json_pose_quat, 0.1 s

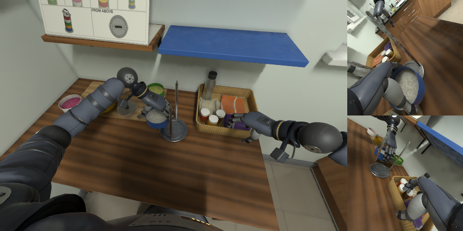R 427 -196 148, 18 17 -97, 72 65 24, 59, tips 15 10 125, 24 84 126, 7 84 126, -10 40 66, -21 39 60. L 492 138 94, 2 4 -100, 6 100 4, 96, tips 16 13 121, 21 -107 122, 4 -107 125, -13 -104 122, -28 -107 100. Base. Head 8 52. Camera 125 11 597, 61 9 -79, 14 -99 0
{"right": {"position": [0.427, -0.196, 0.148], "rotation": [0.047, 0.403, 0.907, 0.112], "gripper": 0.059, "thumb": [0.015, 0.010, 0.125], "index": [0.024, 0.084, 0.126], "middle": [0.007, 0.084, 0.126], "ring": [-0.010, 0.040, 0.066], "little": [-0.021, 0.039, 0.060]}, "left": {"position": [0.492, 0.138, 0.094], "rotation": [0.007, 0.028, 0.999, 0.018], "gripper": 0.096, "thumb": [0.016, 0.013, 0.121], "index": [0.021, -0.107, 0.122], "middle": [0.004, -0.107, 0.125], "ring": [-0.013, -0.104, 0.122], "little": [-0.028, -0.107, 0.100]}, "base": [0.000, 0.000, 0.000], "head": [0.140, 0.908]}

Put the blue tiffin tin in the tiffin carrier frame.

{"right": {"ring": [-0.010, 0.040, 0.067], "little": [-0.021, 0.040, 0.059]}, "left": {"position": [0.490, 0.122, 0.088], "rotation": [0.011, 0.028, 0.999, 0.024], "gripper": 0.090, "thumb": [0.012, 0.001, 0.123], "index": [0.020, -0.102, 0.123], "middle": [0.005, -0.090, 0.127], "ring": [-0.012, -0.096, 0.124]}, "head": [0.142, 0.908]}
